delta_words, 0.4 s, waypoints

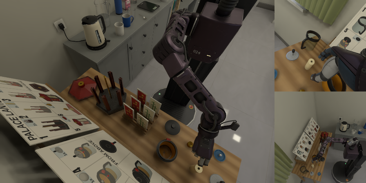R 269 577 72, 20 98 -7, -38 1 -92, 54, tips 13 6 105, 20 72 105, 5 73 105, -8 34 56, -18 33 50. Base. Camera 732, 1 84 54, 100 -1 0

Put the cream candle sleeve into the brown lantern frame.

R right 3 down 43 near 46 tipnear 1 tipright 2 open 1t500500500i500500500m500500500r500500500l500501499 B500500500
